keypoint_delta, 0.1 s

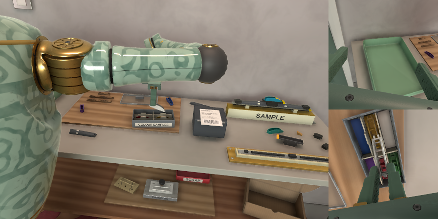R -24 418 810, -3 100 -1, 4 -1 -100, 15. L -791 188 740, 42 41 81, 87 6 -49, 110. Base. Camera 522, 2 49 87, 100 -4 0

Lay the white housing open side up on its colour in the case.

R532505484487499496488499505 L500500500500500501500500500 B500500500
